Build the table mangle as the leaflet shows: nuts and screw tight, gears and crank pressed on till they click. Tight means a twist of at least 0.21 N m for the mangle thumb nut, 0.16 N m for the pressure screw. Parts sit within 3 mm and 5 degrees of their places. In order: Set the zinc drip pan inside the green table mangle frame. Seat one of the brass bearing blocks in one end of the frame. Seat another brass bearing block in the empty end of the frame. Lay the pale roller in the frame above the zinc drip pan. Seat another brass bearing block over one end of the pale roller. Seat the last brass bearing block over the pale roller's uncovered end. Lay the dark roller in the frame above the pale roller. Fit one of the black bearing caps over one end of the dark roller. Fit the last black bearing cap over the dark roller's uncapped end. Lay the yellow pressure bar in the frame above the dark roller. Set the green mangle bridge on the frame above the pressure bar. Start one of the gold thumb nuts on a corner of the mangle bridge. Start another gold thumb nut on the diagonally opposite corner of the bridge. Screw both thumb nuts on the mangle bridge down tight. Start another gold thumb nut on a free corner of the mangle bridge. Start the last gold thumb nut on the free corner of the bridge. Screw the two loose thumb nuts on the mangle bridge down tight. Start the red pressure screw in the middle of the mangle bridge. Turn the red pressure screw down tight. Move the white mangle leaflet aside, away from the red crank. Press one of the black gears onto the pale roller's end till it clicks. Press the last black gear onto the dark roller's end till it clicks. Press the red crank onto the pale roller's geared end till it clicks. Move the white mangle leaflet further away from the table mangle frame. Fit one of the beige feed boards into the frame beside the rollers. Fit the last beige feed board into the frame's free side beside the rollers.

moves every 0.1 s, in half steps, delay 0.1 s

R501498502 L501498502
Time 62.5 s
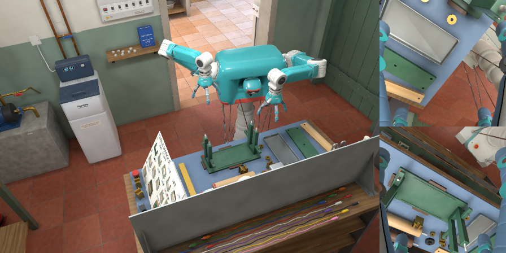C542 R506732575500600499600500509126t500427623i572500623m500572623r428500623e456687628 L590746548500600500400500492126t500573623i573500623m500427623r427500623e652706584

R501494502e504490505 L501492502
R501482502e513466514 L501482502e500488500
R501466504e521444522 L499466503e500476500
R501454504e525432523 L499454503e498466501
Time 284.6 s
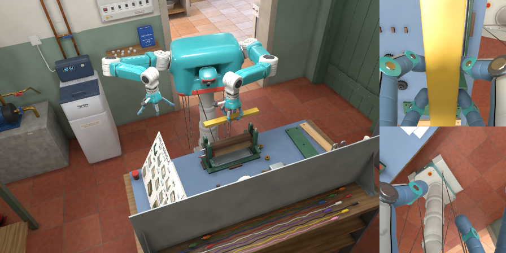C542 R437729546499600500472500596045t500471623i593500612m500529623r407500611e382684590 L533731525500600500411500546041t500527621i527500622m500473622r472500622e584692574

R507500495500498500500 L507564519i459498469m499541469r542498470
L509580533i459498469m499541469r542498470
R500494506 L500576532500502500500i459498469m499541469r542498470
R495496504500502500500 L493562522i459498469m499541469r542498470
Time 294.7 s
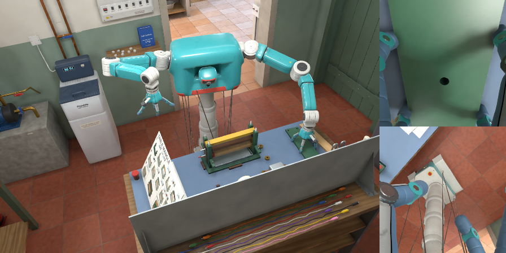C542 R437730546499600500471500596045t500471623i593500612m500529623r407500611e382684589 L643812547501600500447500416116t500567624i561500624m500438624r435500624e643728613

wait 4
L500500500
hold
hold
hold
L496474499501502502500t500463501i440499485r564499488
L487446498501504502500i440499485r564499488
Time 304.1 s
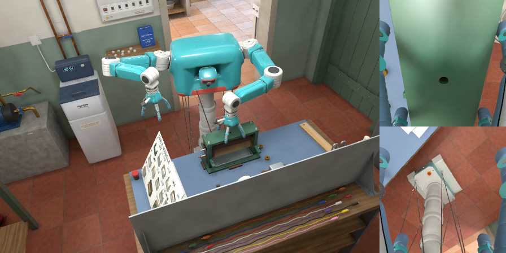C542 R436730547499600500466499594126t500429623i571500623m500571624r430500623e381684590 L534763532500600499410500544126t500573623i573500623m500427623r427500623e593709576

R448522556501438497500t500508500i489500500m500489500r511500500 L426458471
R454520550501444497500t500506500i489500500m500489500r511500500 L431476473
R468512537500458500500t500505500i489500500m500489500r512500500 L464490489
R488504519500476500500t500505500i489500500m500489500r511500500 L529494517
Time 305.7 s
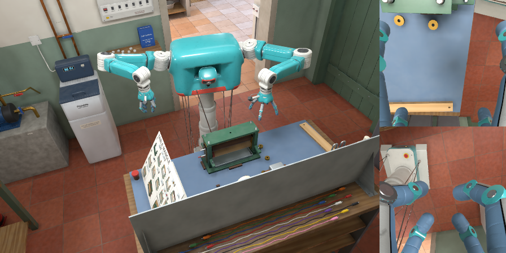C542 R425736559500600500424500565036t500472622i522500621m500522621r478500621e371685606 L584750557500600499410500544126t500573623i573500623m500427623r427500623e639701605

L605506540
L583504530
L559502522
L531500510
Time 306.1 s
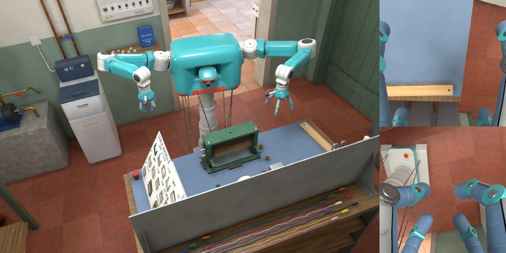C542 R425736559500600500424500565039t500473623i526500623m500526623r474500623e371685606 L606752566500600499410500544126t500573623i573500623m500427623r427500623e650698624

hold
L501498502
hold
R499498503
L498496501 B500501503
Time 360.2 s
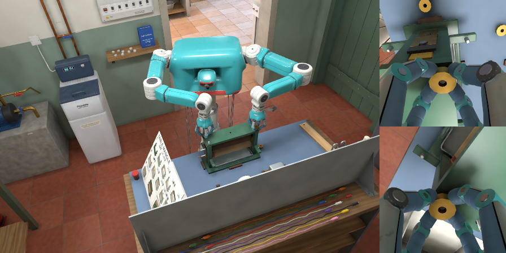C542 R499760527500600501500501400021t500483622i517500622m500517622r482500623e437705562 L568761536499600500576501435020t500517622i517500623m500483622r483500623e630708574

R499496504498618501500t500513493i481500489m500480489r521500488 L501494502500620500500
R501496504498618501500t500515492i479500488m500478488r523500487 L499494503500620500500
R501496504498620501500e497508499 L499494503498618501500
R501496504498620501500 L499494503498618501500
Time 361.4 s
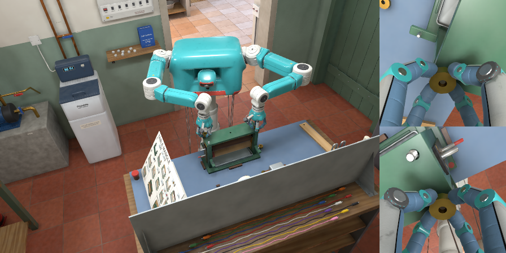C542 R499761527500600500453500588020t500483622i517500622m500517622r483500623e436705562 L568761536500600501403500523020t500517622i517500623m500483622r483500623e630708574

R501496504499620503500 L501494502500618500500
R501496504499620503500 L501494502500620500500
R501496502498620501500 L499494503500620500500
R501496502498620501500 L499494503500620500500
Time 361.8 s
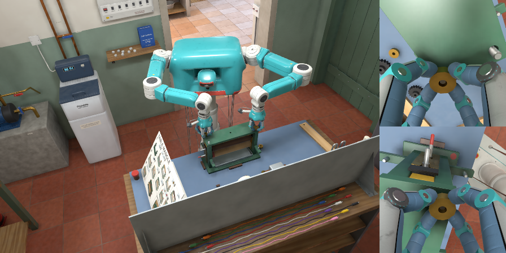C542 R499761527500600500539500592020t500483622i517500622m500517622r483500623e437704562 L568761536500600500456500590020t500517622i517500623m500483622r483500623e630708574

R501496502498620501500t500513493i482501490m501482490r519501489 L501494502500620500500
R501496502498620501500t500508496i489501494m501489494r512501494 L501494502500620500500t500488494i482500491m500517491r518500491
R501496502500620500500t500503499i496500499m500496499r504500499 L499494503500620500500t500496498i493500497m500506497r506500497
R501496502500604500500t500499500i501500500m500501500r499500500 L501494502500602500500t500501500i501500500m500499500r499500500e503492501
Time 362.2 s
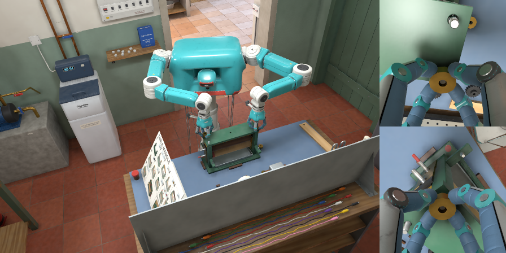C542 R499761527500600499592500538020t500483622i517500622m500517622r483500623e437703562 L568761536500600500531500595020t500517622i517500623m500483622r483500623e630709574

R501496504500520500500t500498500i502500500m500502500r498500500 L501494502500520500500t500502500i502500500m500498500r498500500
R499498504500432500500t500497500i503500500m500503500r497500500 L499494503500434500500t500503500i503500500m500497500r497500500
R499498503500390500500t500497500i503500500m500503500r497500500 L499496504500390500500t500504500i503500500m500496500r496500500
R501498502502382499500m500503500 L501498504500382500500t500505500i505500500m500495500r495500500
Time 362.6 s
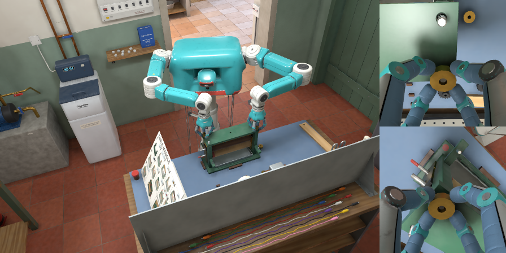C542 R499761527500600500595500531027t500479623i520500623m500520623r479500623e437703562 L568760535500600500538500592027t500521623i520500623m500480623r480500623e630708574

R501498502502380499500i502500500m500503500r498500500 L501498502500380500500t500503500
R501498502502380499500t500499500i502500500r498500500 L501498502500380500500i503500500
R499496503502380499500t500499500i502500500m500502500 L499498503500380500500
R499496503502380499500t500499500i502500500 L499498503500380500500
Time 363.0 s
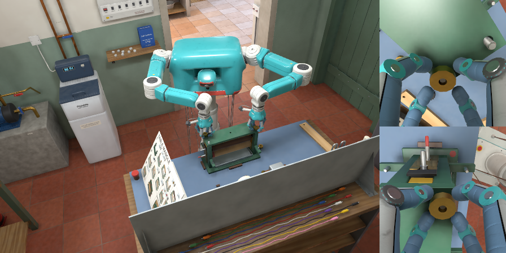C542 R499761527500600500536500593032t500477623i522500623m500523623r477500623e437704562 L568761536500600500452500588035t500524623i524500623m500476623r476500623e630708574

R499496503499380498500t500499500r499500500 L501498502500380500500
R501498502499382498500 L501498502500382500500
R501498502502382499500m500501500 L501496504498382501500e502492499
R501496502502380499500 L501496504498380501500
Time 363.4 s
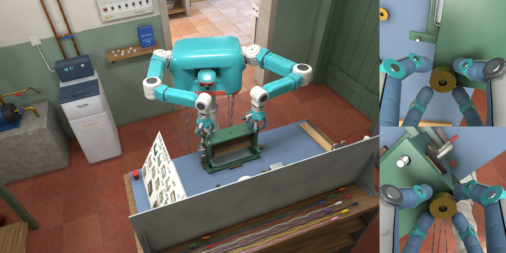C542 R499761527500600500451500587033t500476623i524500623m500523623r476500623e436704562 L568761536500600501402500519035t500524623i524500623m500476623r476500623e630709574

R501496502502380499500 L501496502500380500500
R499498503500380500500 L499498503500380500500
R499498503501380497500 L499498503500380500500
R501496502501382497500 L501498502500380500500
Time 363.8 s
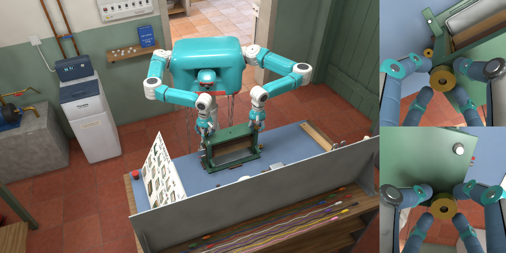C542 R499761527500600500401500516034t500476623i524500623m500524623r476500623e437705562 L568761536500600500423500436035t500524623i524500623m500476623r476500623e630708574

R501496502502382499500 L501498502500380500500
R501498502500380500500 L501496502500382500500
R501496502500380500500 L499496503498382501500
R499496503502380499500 L499496503498380501500e503496501
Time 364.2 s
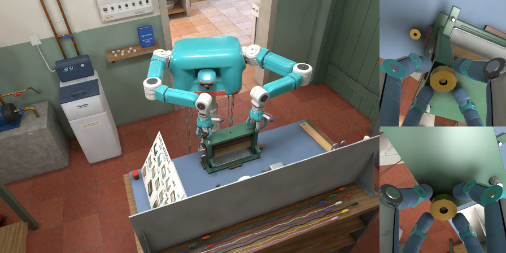C542 R499761527500600500425500434034t500476623i524500623m500524623r476500623e437705562 L568761536500600501501501400035t500524623i524500623m500476623r476500623e630708574

R499496503502380499500 L501498502500380500500
R501498502502380499500 L501498502500380500500
R501498502502382499500 L501498502500380500500
R501498502502382499500t500504500i497500500m500497500r505500500 L499496503500382500500t500496500i495500500m500504500r504500500
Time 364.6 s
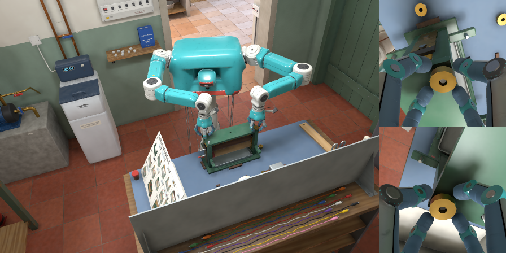C542 R499761527500600500504500400034t500476623i524500623m500524623r476500623e437705562 L568761536500600500578500438035t500524623i524500623m500476623r476500623e630708575

R499498503502380499500t500510500i490500500m500489500 L499496503501382502500t500491500i491500500m500509500r509500500
R499498503502388499500t500508500r505500500 L501498502501388502500t500496498i492500497m500507498r508500497e503496501
R501496502500430500500i495500500m500495500r506500500 L501498502500428500500t500498500i496500500m500502500r503500500
R501496502500474500500t500499500i500500499m500500499r506500500 Lt500499499i498500499m500501499r502500499
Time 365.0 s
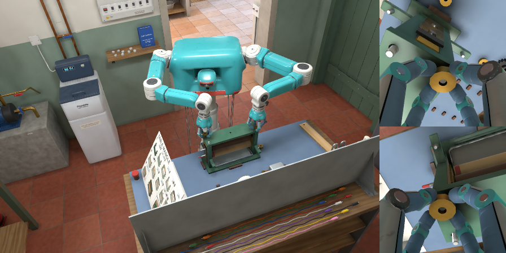C542 R499761527500600500575501434023t500482624i518500624m500518624r480500624e437706562 L568761536499600500599501515024t500519622i518500623m500481623r481500623e630708575

Rt500505498i494500497m500493497r506500497 Lt500492498i489500496m500510496r511500496
Rt500512494i485500492m500484492r514500492 L501496502500500500500t500486493i480500489m500520490r520500489
R501498502499508498500t500515493i481500490m500480490r517500490 L501496502500508500500t500483491i476500486m500523487r524500486
R501496502497548499500i482500491 L501496502500548500500
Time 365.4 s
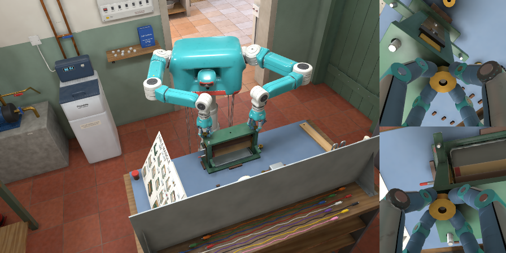C542 R499761527499600500578501438021t500483623i517500623m500518623r482500623e437705562 L568761536500600500598500519021t500518622i517500623m500483622r482500623e630707574

R501496502498594501500m500482491r516500492 L501496502500594500500
R501496502499616503500 L501496502498614501500r522500487
R501496502498618501500 L501496502498618501500t500485492
R501496502498618501500 L501496502500620500500
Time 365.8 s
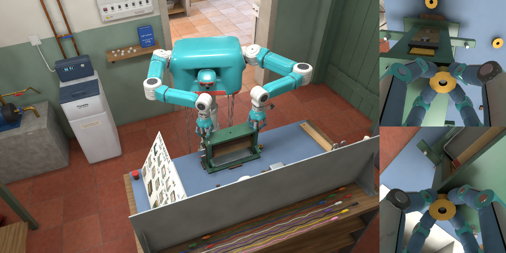C542 R499761527499600500522500402020t500483623i516500622m500517623r482500623e437705562 L568761536499600500589501454020t500517622i517500622m500483622r483500622e630708575

R501496502498620501500 L501496502499620498500
R501496502498620501500 L501496502500620500500
R499496503498620501500 L501496502500620500500
R499496503498620501500 L501496502500620500500
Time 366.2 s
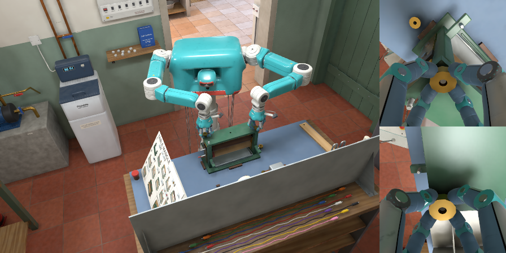C542 R499761527500600500438500421020t500484623i516500622m500517623r482500623e437705562 L568761536500600501520501402020t500517622i516500622m500483622r483500622e630708574

R499496503498620501500 L499496503498620501500e499494498
R499496504498620501500t500514493i482500491m501480490r518500491 L499496503500620500500
R499496504498620501500i481500490m501480489r518500490 L499496503500620500500
R501496504498618501500t500515492i480500489m501478488r519500489 L499496503500620500500
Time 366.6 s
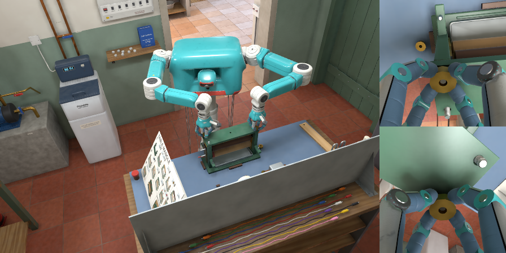C542 R499761527500600500400500498020t500484623i517500623m500517623r483500623e437705562 L568761536500600501436501423020t500517622i516500622m500483622r483500622e630708574

R501496504498618501500t500516491i478500488m501477487r520500488 L499496503498620501500
R501496504500620500500t500517491i477500487m501476487r521500488 L499496503500618500500
R501496504500620500500t500517490i476500486m501475485r522500487 L501496502500618500500
R501496504498620501500m501475485 L501496502500620500500
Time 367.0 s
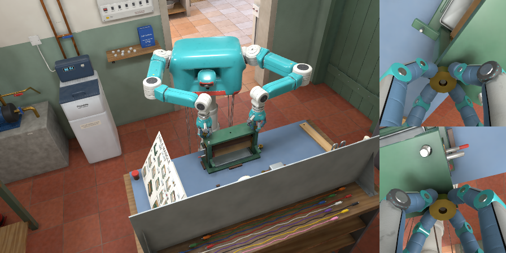C542 R499761527501600500435500576020t500484623i516500623m500517623r483500623e436704562 L568761535500600501400500500020t500517622i516500622m500483622r483500622e630708574

R501496504499620503500m501475485 L501496502500620500500
R501496504500620500500m501475485 L501496502500620500500
R501496504498614501500m501475485 L501496504500616500500e500494500
R501496504498586501500m501475485 L501496504500588500500
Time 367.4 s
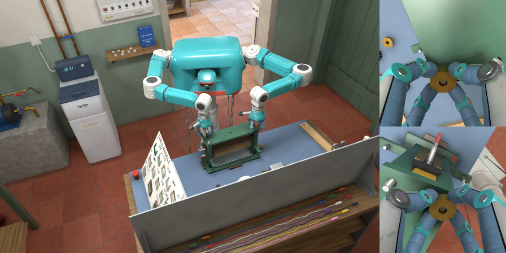C542 R498761527500600500518500598020t500484623i516500623m500517623r483500622e437703562 L568761535500600500436500577020t500517622i516500622m500483622r483500622e630709574

R501496502500458500500m501475485 L501496502500456500500
Rm502475485
Rm502475485
Rm502475485
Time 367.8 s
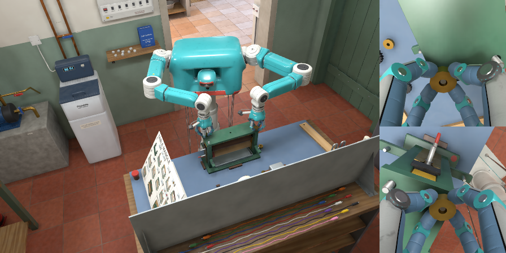C542 R498761527500600500511500599020t500484623i516500623m500517623r483500622e437703562 L568761535500600500431500572020t500517622i516500622m500483622r483500622e630708574

Rm502475485
R501496502500524500500m502475485
R501498504500566500500m502475485
R501498504500598500500m502475485
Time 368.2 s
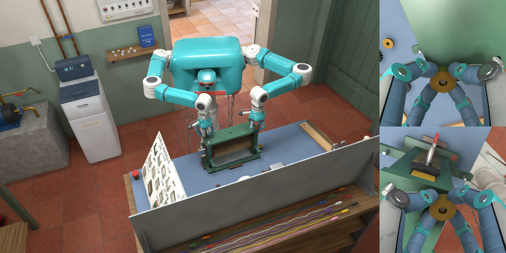C542 R498761527500600500523500597020t500484623i516500623m500517623r483500622e437703562 L568761535500600500430500571020t500517622i516500622m500483622r483500622e630708574

R501498504500608500500m502475485
R501498502498610501500m502475485
R501498502498608501500m502475485
R501498502498608501500t500509496i487500494m501487494r512500495
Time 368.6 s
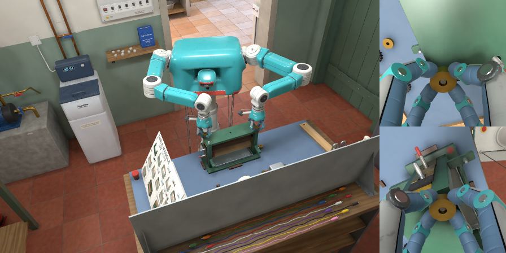C542 R498761527500600500585500552020t500484623i516500623m500517623r483500622e437702562 L568761535500600500430500571020t500517622i516500622m500483622r483500622e630708574

R501498502500610500500t500499500i499500500m500499500r501500500
R501498502500560500500t500498500i501500500m500501500r499500500
R501498502500468500500t500498500i503500500m500503500r498500500
R501498502500404500500t500497499i503500499m500504499r497500499
